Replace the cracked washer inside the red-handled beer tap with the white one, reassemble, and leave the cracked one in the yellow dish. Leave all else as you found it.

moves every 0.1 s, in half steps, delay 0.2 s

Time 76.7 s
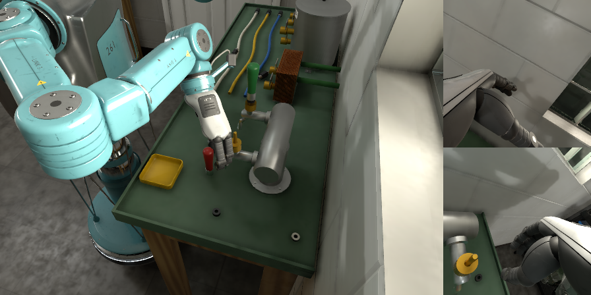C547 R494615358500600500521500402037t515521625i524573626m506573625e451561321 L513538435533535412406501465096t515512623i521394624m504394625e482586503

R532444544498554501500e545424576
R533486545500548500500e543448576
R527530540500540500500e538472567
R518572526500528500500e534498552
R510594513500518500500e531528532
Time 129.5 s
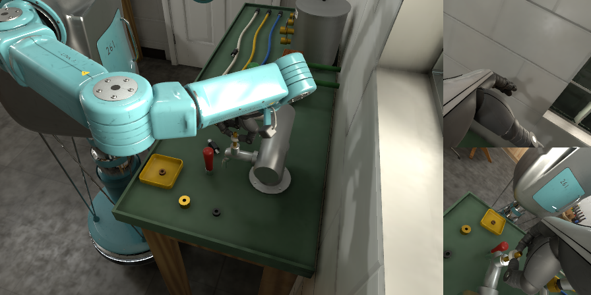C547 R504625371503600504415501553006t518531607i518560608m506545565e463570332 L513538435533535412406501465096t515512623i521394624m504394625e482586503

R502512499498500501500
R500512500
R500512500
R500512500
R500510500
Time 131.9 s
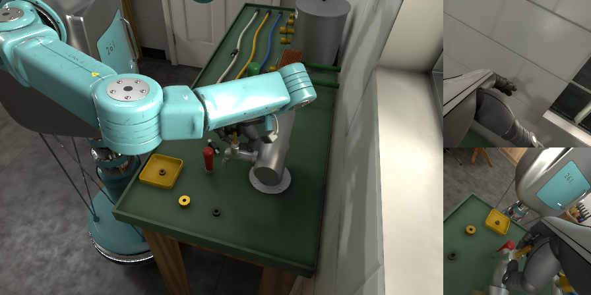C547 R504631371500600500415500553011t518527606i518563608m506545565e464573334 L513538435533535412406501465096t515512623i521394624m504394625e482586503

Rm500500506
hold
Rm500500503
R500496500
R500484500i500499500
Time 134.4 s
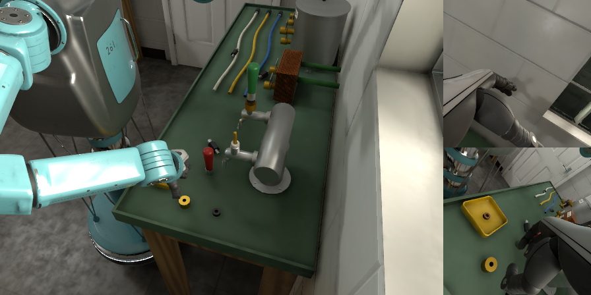C547 R470658360503600499525500597018t517523606i517570608m506544574e413574305 L513538435533535412406501465096t515512623i521394624m504394625e482586503

hold
R500500500
hold
hold
hold
Rt500500502i500502503m500500502
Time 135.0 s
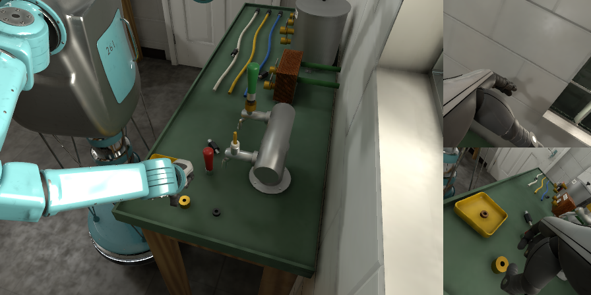C547 R470661360501600500530500596019t517523607i517570609m506544574e414575305 L513538435533535412406501465096t515512623i521394624m504394625e482586503

Rt501493510i500511512m499502516
Rt501480517i501525517m498514537
Rt501470514i505531512m499545547
Rt500473507i506520505m501558534
Rt499484501i506508500m502548514
Rt497492499i503504499m502526501
Rt498497499
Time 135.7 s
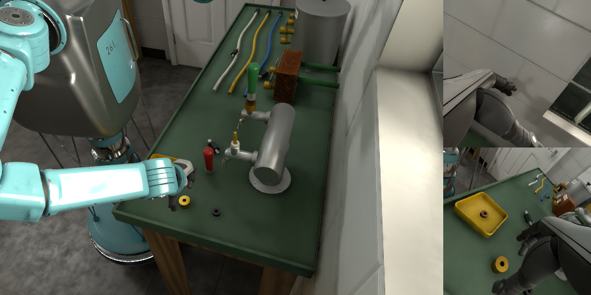C547 R470661360501600500530500596094t517491624i522603625m506597626e414575305 L513538435533535412406501465096t515512623i521394624m504394625e482586503

Rm500503500
Rt500501500i500499500m500498500
R500502500t500507501i500492501m500492500
R500506500t500512501i500488500m500488500
R501510502t499516501i501492499m500488500
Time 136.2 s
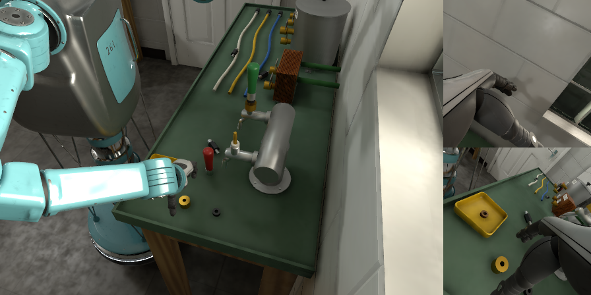C547 R470661360501600500530500596096t516490623i523600626m506603625e414575305 L513538435533535412406501465096t515512623i521394624m504394625e482586503

R501514502t499513500m500488500
R500516500t500513500i500494499m500488500
R500518500t500514500i500489500m500488500
R500518500t500513500i500488500m500488500
R501516502t500510500i500488500m500489500
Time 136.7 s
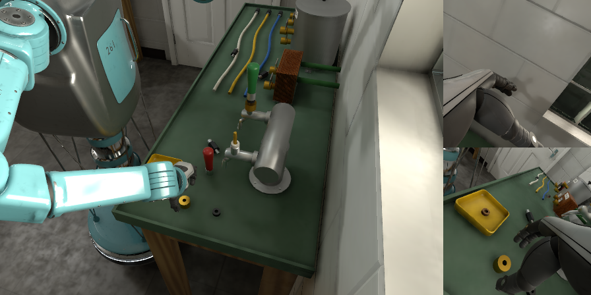C547 R470665360501600500530500596059t515511624i524586625m506584625e416576306 L513538435533535412406501465096t515512623i521394624m504394625e482586503

R503514500t500502500i500495500m500495500e515502503
R502514499t500502500i500495500m500496500
R502512499500500500500i500499500m500499500
R497512500t500499500
R498510501t500501500i500499500m500499500
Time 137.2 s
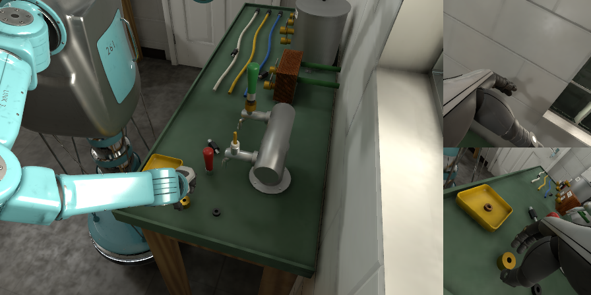C547 R471669360500600500530500596040t515520624i524575625m506574625e418577306 L513538435533535412406501465096t515512623i521394624m504394625e482586503

R500508500t500505499i500497499m500497499
R500508500t500501500i500499500m501500500
R500508500i500499500m500501500
Rm500501501
hold
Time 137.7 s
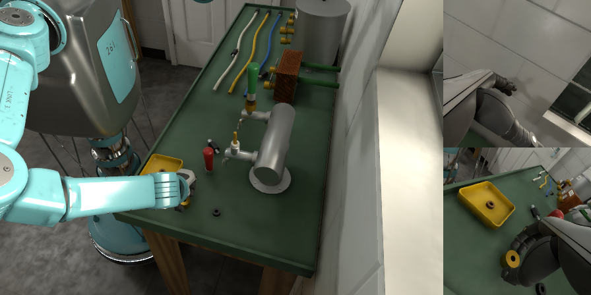C547 R470671360500600500530500596037t515521624i524574625m507573625e419578307 L513538435533535412406501465096t515512623i521394624m504394625e482586503

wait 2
Rt500504500i500497500m500496500
Rt500510500i500491500m500490500
Rt500512500i500489500m500489500
Rt500503499i500499500m500498499
Rt501508498i499498499m500496498
Rt502515495i499495498m499494496
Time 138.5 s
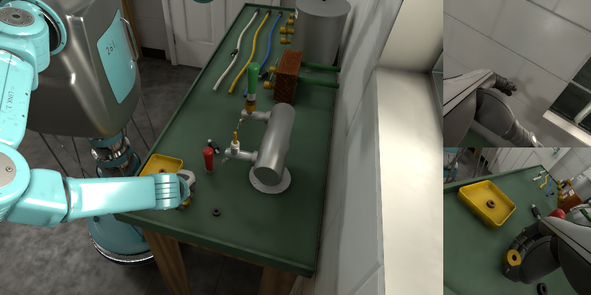C547 R470671360500600500530500596023t515527625i524566626m507565626e419578307 L513538435533535412406501465096t515512623i521394624m504394625e482586503

R500496500t502516496i499492498m499492497
R500486500t501515496i499492498m500492497
R500472500499498498500
R499460498498490494500
R498446501494478487500
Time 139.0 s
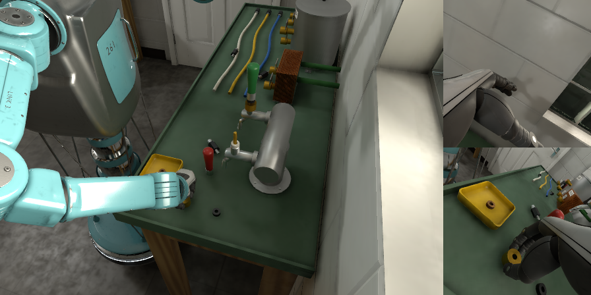C547 R470668360501600500529500596021t516529624i524566625m507565625e418577306 L513538435533535412406501465096t515512623i521394624m504394625e482586503

R497434502487462474500
R498426504481450464500
R499422506476444460500
R502418506470442462500
R508416504467440468500
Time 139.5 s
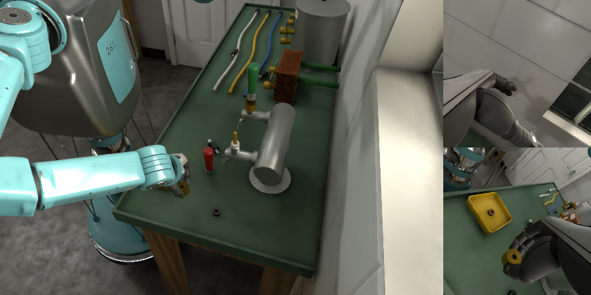C547 R471652360524597493499508600021t516529624i524566625m507565625e409572304 L513538435533535412406501466096t515512623i521394624m504394625e482586503

R514416504465440479500
R521414507469440494500
R529412510471440505500
R537414511470440511500e603478517
R547418514474440516500
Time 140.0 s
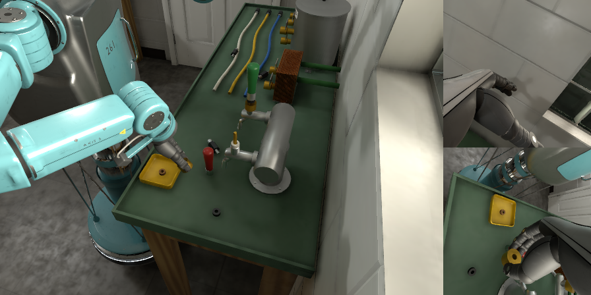C547 R475629361549586488451539578021t516529624i524566625m507565625e416569305 L513538435533535412406501465096t515512623i521394624m504394625e482586503

R555426515481442531500
R565438517486442544500
R576454521491440550500
R578472525496444549500e626470604
R574496523498454542500e604466609
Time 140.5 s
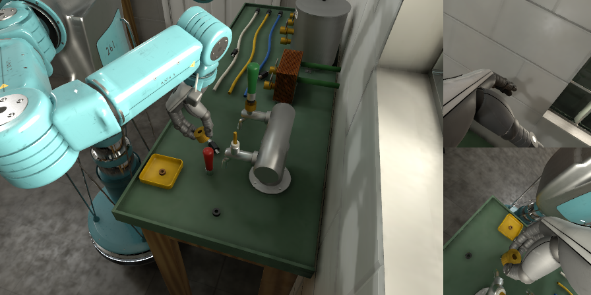C547 R489610365530595495410530531021t516529624i524566625m507565625e450562320 L513538435533535412406501465096t515512623i521394624m504394625e482586503

R562514517499466531500e578472599
R539530510499480518500t499515496e548492567
R518534503499492508500e522498534
R506520501
R503506500
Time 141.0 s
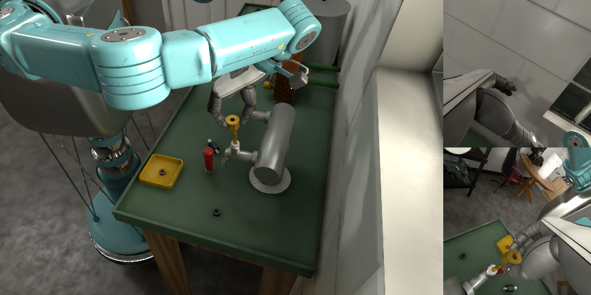C547 R503611370500600500400500498021t515529624i524566625m507565625e468557341 L513538435533535412406501465096t515512623i521394624m504394625e482586503

hold
hold
hold
R500502500
R500504500t502515496e500490503
R502508499e501492504
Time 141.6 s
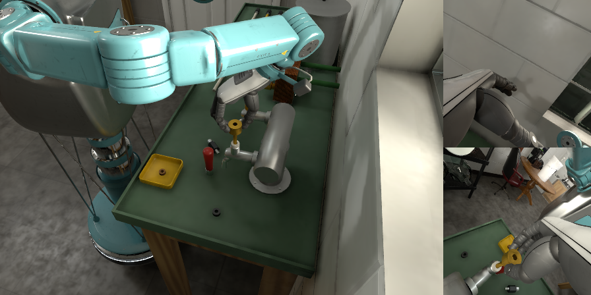C547 R503613370500600500400500498021t514529624i524566625m507566625e468557342 L513538435533535412406501465096t515512623i521394624m504394625e482586503

R500510500e500494503
R500512500
R500510500
R500510500
R500510500
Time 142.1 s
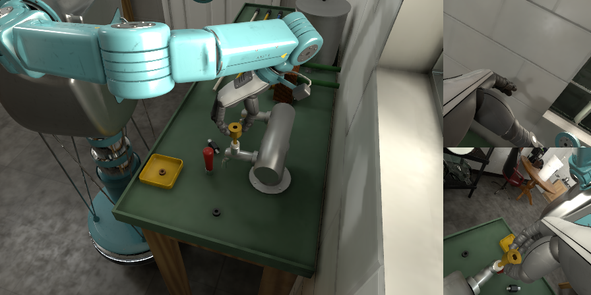C547 R504616370500600500400500498021t514529624i524566625m507566625e469556343 L513538435533535412406501465096t515512623i521394624m504394625e482586503

R500512500
R500512500
R500510500
R500510500
R500510500
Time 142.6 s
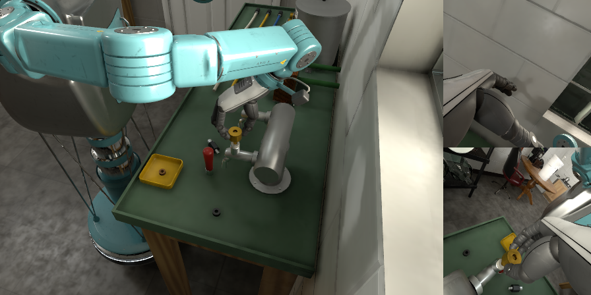C547 R504619370500600500400500498021t514529624i524566625m507566625e469558343 L513538435533535412406501465096t515512623i521394624m504394625e482586503

R500510500
R500510500
R500510500
R500510500
R500512500
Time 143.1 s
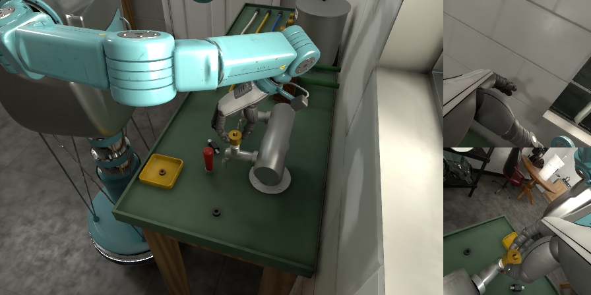C547 R504622370500600500400500498021t514529624i524566625m507566625e469559343 L513538435533535412406501465096t515512623i521394624m504394625e482586503

R500512500
R500510500
R500510500
R500510500
R500510500
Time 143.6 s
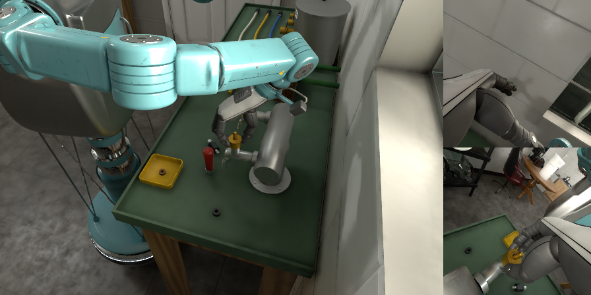C547 R504625370500600500400500498021t514529624i524566625m507566625e469561343 L513538435533535412406501465096t515512623i521394624m504394625e482586503

R500510500
Rt503515495m499493498
R500500500
hold
hold
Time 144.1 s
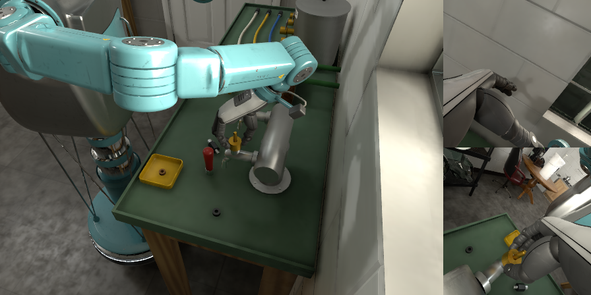C547 R504626370500600500400500498021t515529624i524566625m506565625e470562343 L513538435533535412406501465096t515512623i521394624m504394625e482586503

hold
hold
hold
R500500500500516500500
R500500500500536500500
R499500498502568499500
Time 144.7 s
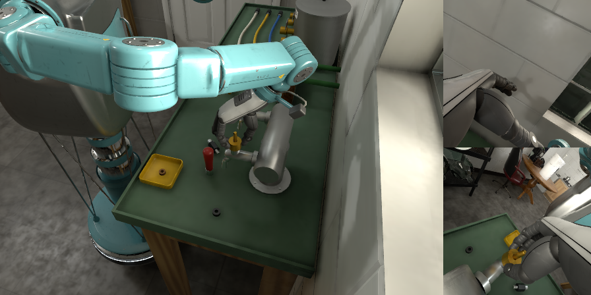C547 R504626370500600500400500506021t515529624i524566625m506565625e469562342 L513538435533535412406501465096t515512623i521394624m504394625e482586503

R499500498500598497500e464504445
R499500498500612500500
R499500498500616500500e441496429
R499500498500618500500
R499500498502618499500e416492426
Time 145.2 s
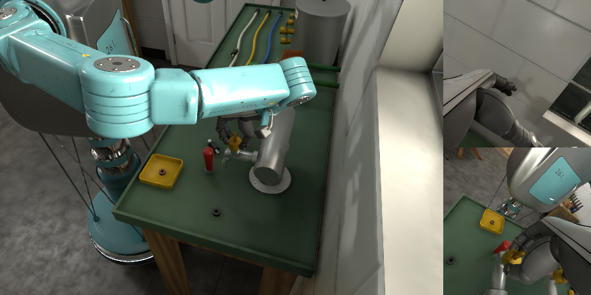C547 R504626370500600499437501577021t515529624i524566625m506565625e459563328 L513538435533535412406501466096t515512623i521394624m504394625e482586503

R499502498502616499500t501515496i499492498
R499502498502614499500
R500500500502600499500e430488461
R500500500502586499500
R500502500500578500500
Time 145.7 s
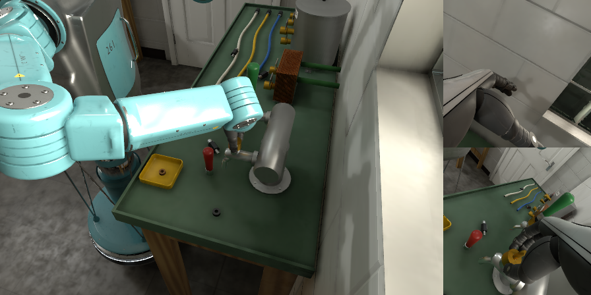C547 R503626370500600499542501591021t515529624i524566625m506565625e438560313 L513538435533535412406501466096t515512623i521394624m504394625e482586503

R500502500500574500500
R500502500501570502500e481506489
R500502500501568502500e488524492 Le502502499
R500502500500574500500e500528497 Le500500500
R500500500500584500500
